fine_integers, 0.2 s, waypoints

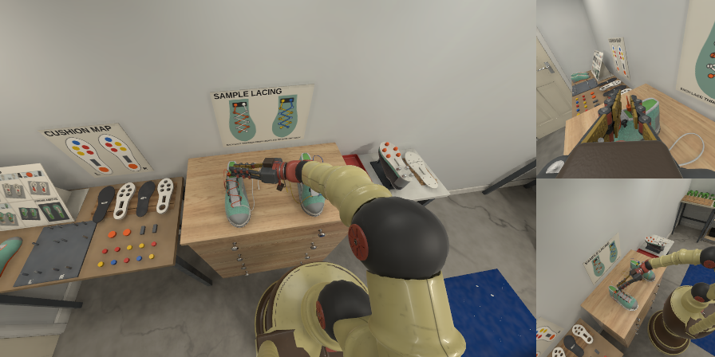R 536 230 1122, 41 86 -29, 88 -46 -14, 18. Camera 43 188 1735, 57 -9 -82, -16 -99 1
53606,22978,112172,-18360,-9827,-12390,1800

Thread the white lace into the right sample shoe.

53426,22511,114285,-20748,-8962,-9783,1800
